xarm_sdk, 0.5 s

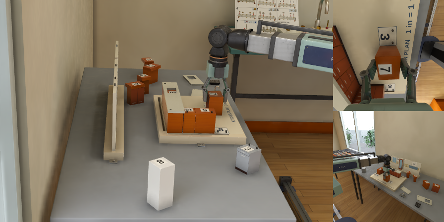R 572 -256 54, 0 0 -100, -100 -1 0, 59. Camera 896 1551 717, -8 -93 -37, -100 6 5
arm.set_servo_cartesian([572.5, -256.3, 54.4, 180.0, -0.3, -89.6])
arm.set_gripper_position(523)

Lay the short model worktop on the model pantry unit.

arm.set_servo_cartesian([572.6, -260.4, 91.7, 180.0, -0.4, -89.6])
arm.set_gripper_position(526)
